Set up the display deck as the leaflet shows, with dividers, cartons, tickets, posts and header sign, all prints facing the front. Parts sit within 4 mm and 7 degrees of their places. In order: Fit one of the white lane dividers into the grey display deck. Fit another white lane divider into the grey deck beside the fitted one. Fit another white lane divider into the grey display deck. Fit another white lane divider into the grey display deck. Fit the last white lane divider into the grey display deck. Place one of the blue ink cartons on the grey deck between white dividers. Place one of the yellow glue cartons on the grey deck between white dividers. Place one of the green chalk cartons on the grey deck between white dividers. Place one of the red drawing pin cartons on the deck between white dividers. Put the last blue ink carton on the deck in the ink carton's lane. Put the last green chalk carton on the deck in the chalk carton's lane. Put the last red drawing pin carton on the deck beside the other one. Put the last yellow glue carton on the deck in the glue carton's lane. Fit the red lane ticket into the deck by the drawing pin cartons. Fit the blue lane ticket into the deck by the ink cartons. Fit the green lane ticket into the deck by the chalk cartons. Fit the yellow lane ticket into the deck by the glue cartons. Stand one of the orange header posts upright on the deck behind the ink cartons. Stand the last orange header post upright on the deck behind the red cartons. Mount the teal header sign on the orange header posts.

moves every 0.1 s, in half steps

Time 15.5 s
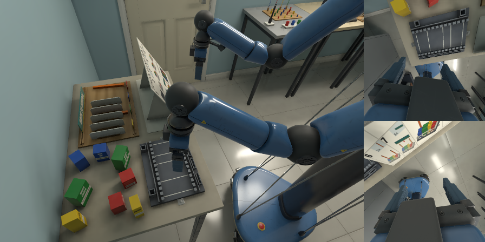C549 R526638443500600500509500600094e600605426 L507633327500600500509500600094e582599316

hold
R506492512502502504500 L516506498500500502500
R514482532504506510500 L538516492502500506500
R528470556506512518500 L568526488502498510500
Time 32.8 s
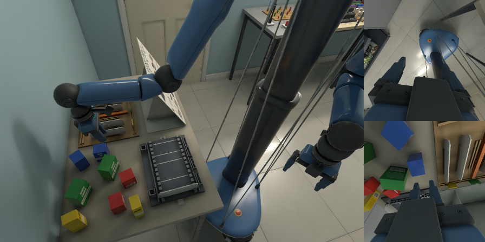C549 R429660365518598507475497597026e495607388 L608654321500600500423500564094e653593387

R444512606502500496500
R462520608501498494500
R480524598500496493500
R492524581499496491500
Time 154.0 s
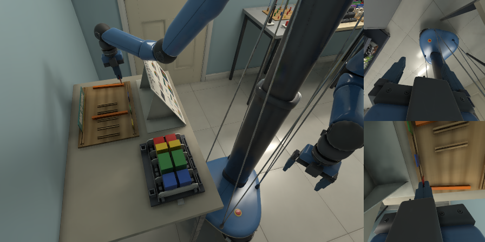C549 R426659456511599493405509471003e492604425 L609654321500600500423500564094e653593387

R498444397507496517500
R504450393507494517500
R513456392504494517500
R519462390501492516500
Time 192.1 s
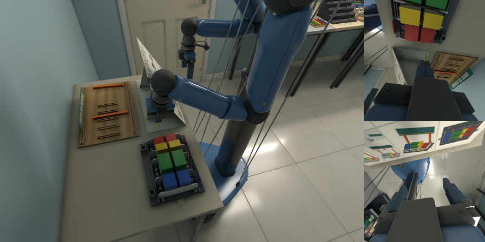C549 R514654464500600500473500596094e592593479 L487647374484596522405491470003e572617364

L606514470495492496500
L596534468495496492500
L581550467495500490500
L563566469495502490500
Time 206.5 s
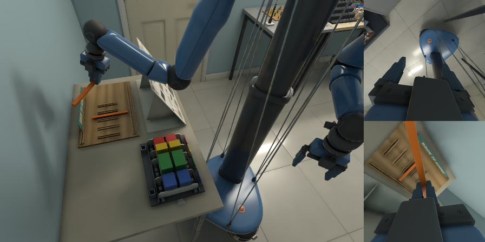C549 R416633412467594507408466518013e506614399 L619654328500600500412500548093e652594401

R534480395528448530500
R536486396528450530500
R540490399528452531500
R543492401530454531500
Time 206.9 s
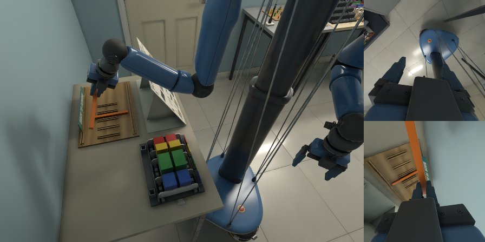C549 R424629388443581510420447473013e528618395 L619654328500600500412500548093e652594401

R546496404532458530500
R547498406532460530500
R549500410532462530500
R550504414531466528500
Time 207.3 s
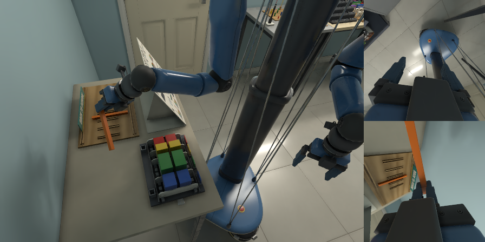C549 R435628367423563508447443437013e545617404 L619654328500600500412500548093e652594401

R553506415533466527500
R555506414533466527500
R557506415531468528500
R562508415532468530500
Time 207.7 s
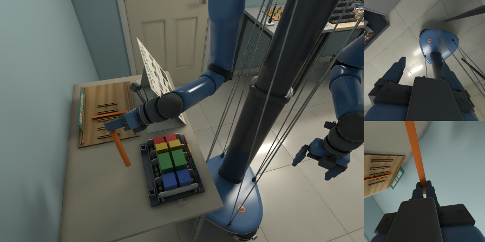C549 R448629349410544500478454414013e544615415 L619654328500600500412500548093e651594401

R566510416533470532500
R571510416533470532500
R573512417533470532500
R575514421532472534500
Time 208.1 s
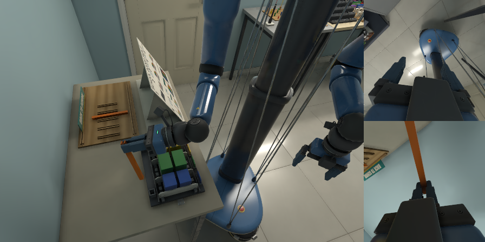C549 R464631330403521486509476403013e535615417 L619654328500600500412500548093e651594401

R569514432527478532500
R558512443520482526500
R540510461515488520500
R527510476510492513500
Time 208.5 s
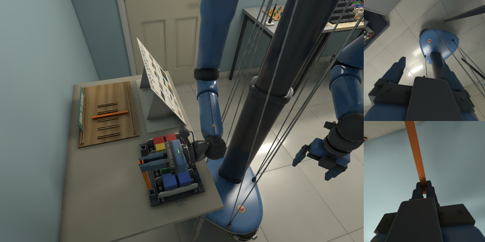C549 R478634317404504474526496404013e531617411 L619654328500600500412500548093e651594401

R516512487505494507500
R509514492502498504500
R505516496501500502500
R499518498
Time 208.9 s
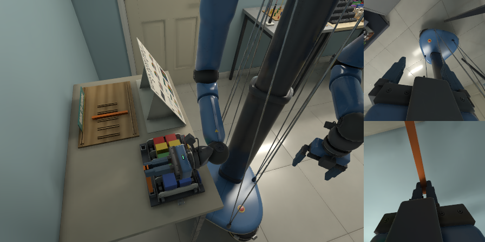C549 R480637315404500471529500404013e530617409 L619654328500600500412500548093e651594401

R498512501
R500504500500500500500
hold
R500500500
hold
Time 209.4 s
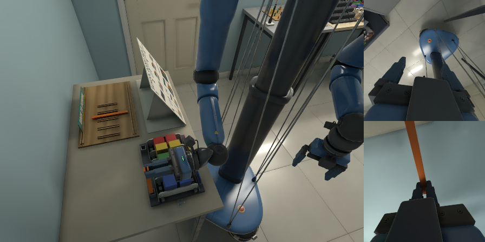C549 R480639315404500471529500404013e530617409 L619654328500600500412500548093e651594401

hold
R503506501
R506514504501498502500
R503518503
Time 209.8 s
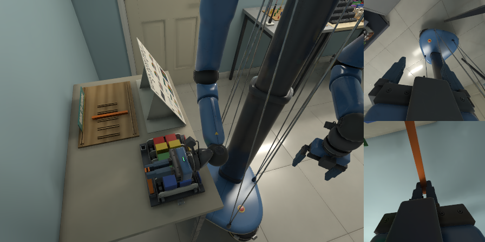C549 R481641315404500470530500404013e530617409 L619654328500600500412500548093e651594401

R501518502500500500500
R500510500
hold
hold
hold
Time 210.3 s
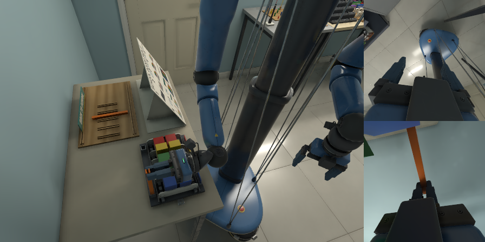C549 R481643315404500471529500404013e530617408 L619654328500600500412500548093e651594401

R500512500
R500526500
R500524500
R500516500
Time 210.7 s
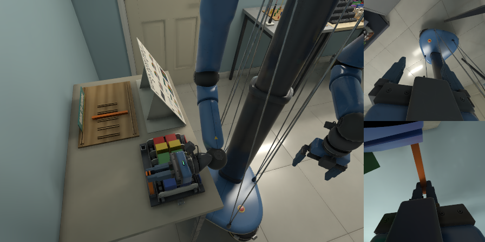C549 R481647315404500471529500404013e531617407 L619654328500600500412500548093e651594401

R500508500
hold
hold
hold
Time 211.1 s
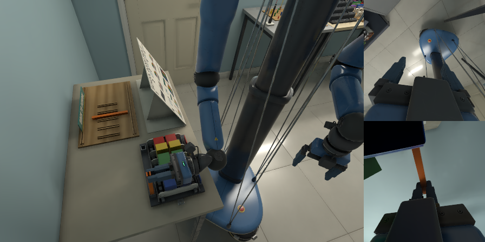C549 R481647315404499471529500404013e531617406 L620654328500600500412500548093e651594401

R498504501501500497521
hold
R501504502500500500500
hold
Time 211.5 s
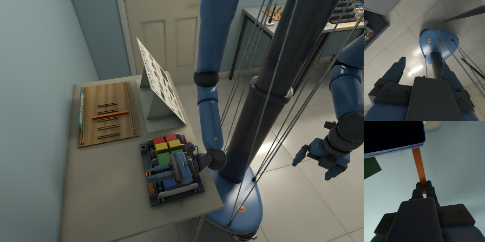C549 R481648315404500471529500404020e531617406 L619654328500600500412500548093e651594401

hold
hold
hold
R510500502
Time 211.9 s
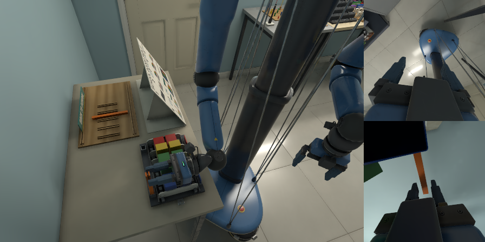C549 R481648315404500471529500404034e531617406 L619654328500600500412500548093e651594401

R520500507
R523500508
R522498506
R522498506
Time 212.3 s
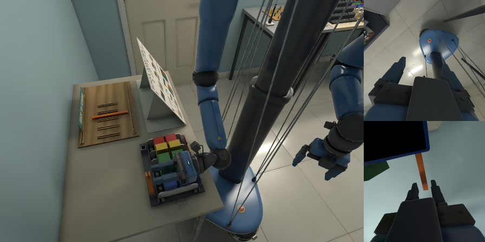C549 R486648317404500471529500404034e530617407 L619654328500600500412500548093e651594401

R520500507
R516498506497500497500
R513494505496500495500
R507490506491500493500
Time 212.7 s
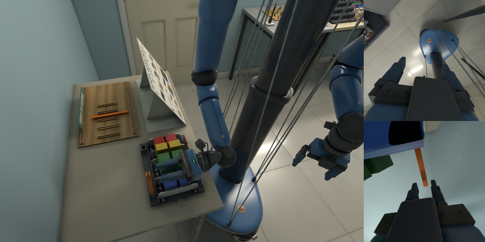C549 R490647318404501471529498404034e529617408 L619654328500600500412500548093e651594401

R500484506484500487500
R490472508472500475500
R481460510458502463500
R470456511448506455500
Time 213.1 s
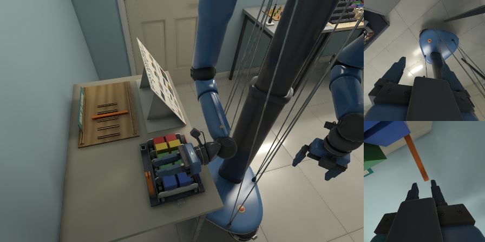C549 R488641320406513470526472408034e528616414 L619654328500600500412500548093e651594401

R462458507444512450500
R456468503446520449500
R448482500448524448500
R440494493450530449500
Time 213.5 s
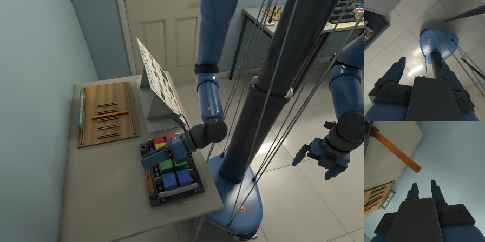C549 R478635321412537472494432427034e532615417 L619654328500600500412500548093e651594401

R434504489452534449500
R427514487455538450500
R425518486457540449500
R428522483462538451500
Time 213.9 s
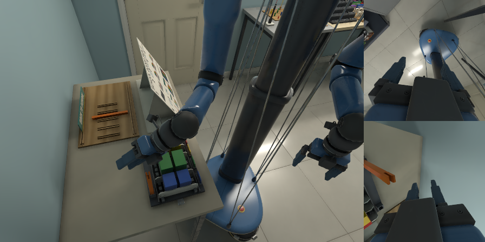C549 R462637318424562478448423463034e535618404 L619654328500600500412500548093e651594401

R433522485467534458500
R448516489475526467500
R466512492484520477500
R485506495493510488500
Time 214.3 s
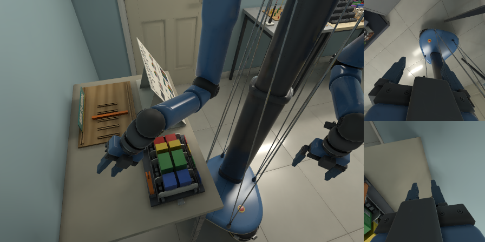C549 R450641315438576479424436491034e529618392 L619654328500600500412500548093e651594401

R497500499498502496500
hold
hold
B500499500
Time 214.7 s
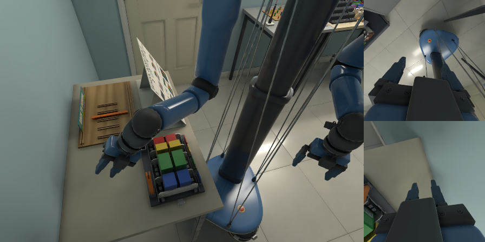C549 R449641315439577479423437492034e528618391 L619654328500600500412500548093e651594401

B497496497
B492491492
B486485487
B481480483
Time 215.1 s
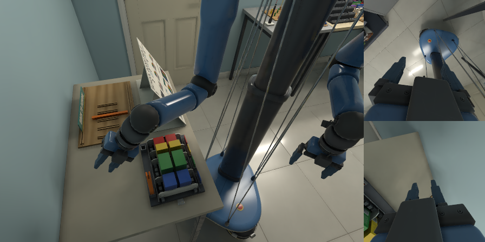C549 R446641322439577481423437493034e527618397 L617654331500600500413500550093e650594404

B476475479
B472471476
R498500505 B470469473
B470468472
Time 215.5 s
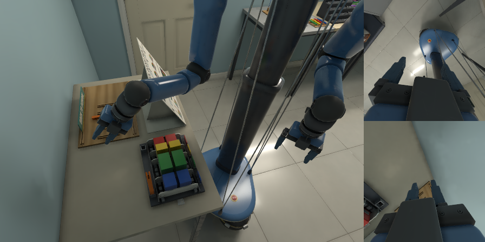C549 R436641350438577485422437500034e523618418 L607654347500600500417500556093e646594416

B470468472
B471469473
B472472475
R502498499 B476475478
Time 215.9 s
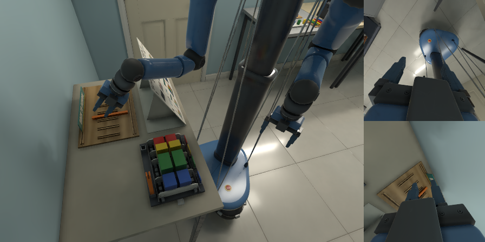C549 R428641382437577490423437506034e520618442 L598654363500600500422500563093e643594430

B480479482
B485484486
B490490491
hold
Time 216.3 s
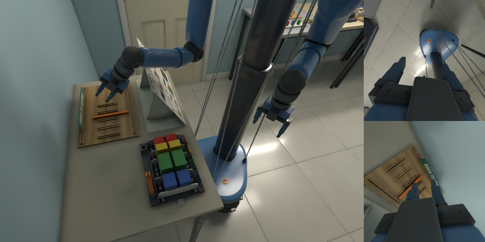C549 R425641399436577493423437510034e519618455 L594654374500600499425501566093e641594437

hold
hold
hold
hold
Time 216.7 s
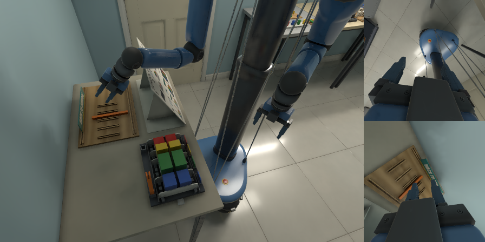C549 R425641398436577493423437509034e519618454 L594654372500600500425500566093e641594437

hold
R482494506495512489500 B500500500
R464488501488526477494
R452490498485538466500
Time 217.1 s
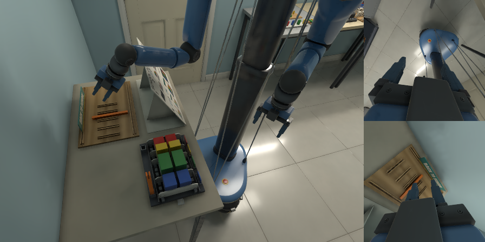C549 R421640399442582495419444520034e513617450 L594654373500600500425500566093e641594437

R447494499486546461500
R451502503488552459500
R458514510490554463500
R464530519493556466500
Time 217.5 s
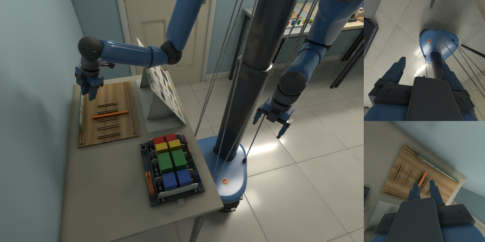C549 R410641399469595504422472555028e492610438 L594654372500600500425500566093e641594437

R469546522494560467500
R472566523492560471500
R470584524489556478500
R472596523489548485500
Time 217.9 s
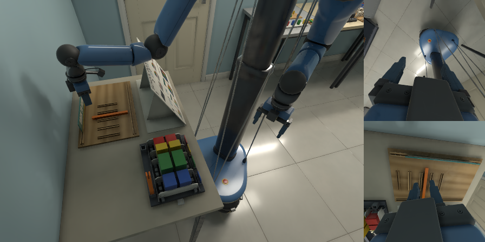C549 R403655404494600507450491586028e478603436 L594654373500600500425500566093e641594437

R478598521489540491500
R486590515489528495500
R493574510494516499500
R496554505
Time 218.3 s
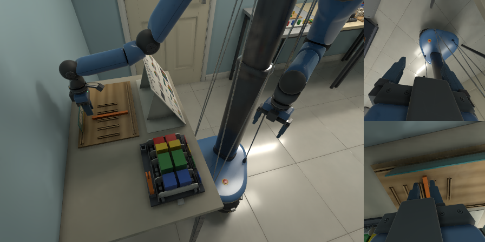C549 R400675408501600501471499596028e472599437 L594654373500600500425500566093e641594437

R498538501498500501500
R502520499
R502506499
hold
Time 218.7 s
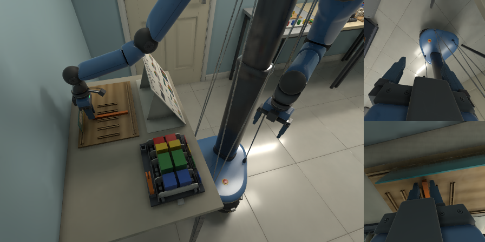C549 R400680408500600500472500596028e470598437 L594654372500600500425500566093e641594437

R500500500
hold
hold
R498512501
R498526501498502501500
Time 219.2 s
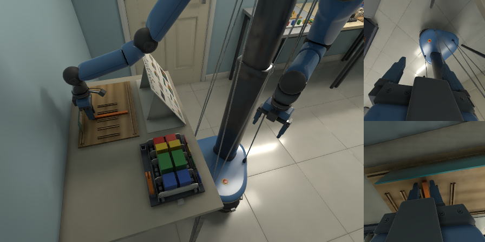C549 R400682408500600500471500596028e470597436 L594654372500600500425500566093e641594437

R500524500
R500518500
R500510500
hold
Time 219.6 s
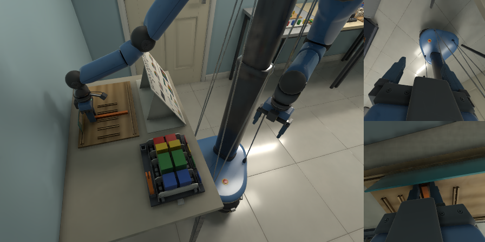C549 R399686408500600500472500596028e468596436 L594654372500600500425500566093e641594437

hold
R500500500500500500472
hold
R500500500
hold
